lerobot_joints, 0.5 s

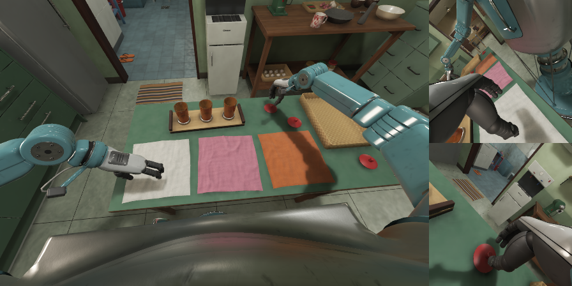R joints 65 44 -63 64 60 -47 14, 645 -352 849, 0 0 -100, 99 11 0, 32, tips 15 23 125, 21 70 125, 4 70 125. L joints 43 74 -56 135 90 -56 -40, 298 200 902, 1 0 -100, 0 100 0, 75, tips 15 -1 124, 21 -91 125, 4 -91 125. Torso joints 306. Base. Camera 136 -7 1345, 51 -5 -86, -10 -100 0
{"right_j1.pos": 64.6, "right_j2.pos": 43.6, "right_j3.pos": -62.8, "right_j4.pos": 63.9, "right_j5.pos": 59.8, "right_j6.pos": -46.6, "right_j7.pos": 13.5, "right_grip.pos": 33, "right_thumb_x.pos": 15.4, "right_thumb_y.pos": 23.2, "right_thumb_z.pos": 124.6, "right_index_x.pos": 21.5, "right_index_y.pos": 70.2, "right_index_z.pos": 125.0, "right_middle_x.pos": 4.2, "right_middle_y.pos": 69.5, "right_middle_z.pos": 125.4, "left_j1.pos": 42.7, "left_j2.pos": 73.8, "left_j3.pos": -55.8, "left_j4.pos": 135.0, "left_j5.pos": 89.8, "left_j6.pos": -55.9, "left_j7.pos": -40.4, "left_grip.pos": 78, "left_thumb_x.pos": 14.8, "left_thumb_y.pos": -1.3, "left_thumb_z.pos": 124.4, "left_index_x.pos": 21.2, "left_index_y.pos": -91.5, "left_index_z.pos": 125.4, "left_middle_x.pos": 3.6, "left_middle_y.pos": -91.5, "left_middle_z.pos": 125.4, "t1.pos": 306.3, "forward.pos": 0.0, "left.pos": 0.0, "turn_left.pos": 0.0}

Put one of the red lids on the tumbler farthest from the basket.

{"right_j1.pos": 63.6, "right_j2.pos": 42.6, "right_j3.pos": -63.0, "right_j4.pos": 62.0, "right_j5.pos": 59.7, "right_j6.pos": -44.7, "right_j7.pos": 12.8, "right_grip.pos": 32, "right_thumb_x.pos": 15.3, "right_thumb_y.pos": 23.3, "right_thumb_z.pos": 124.6, "right_index_x.pos": 21.5, "right_index_y.pos": 70.2, "right_index_z.pos": 124.8, "right_middle_x.pos": 4.2, "right_middle_y.pos": 69.9, "right_middle_z.pos": 125.5, "left_j1.pos": 42.7, "left_j2.pos": 73.8, "left_j3.pos": -55.8, "left_j4.pos": 135.0, "left_j5.pos": 89.8, "left_j6.pos": -55.9, "left_j7.pos": -40.4, "left_grip.pos": 78, "left_thumb_x.pos": 14.8, "left_thumb_y.pos": -1.4, "left_thumb_z.pos": 124.4, "left_index_x.pos": 21.2, "left_index_y.pos": -90.8, "left_index_z.pos": 125.4, "left_middle_x.pos": 3.6, "left_middle_y.pos": -91.7, "left_middle_z.pos": 125.4, "t1.pos": 306.5, "forward.pos": 0.0, "left.pos": -0.2, "turn_left.pos": 0.0}
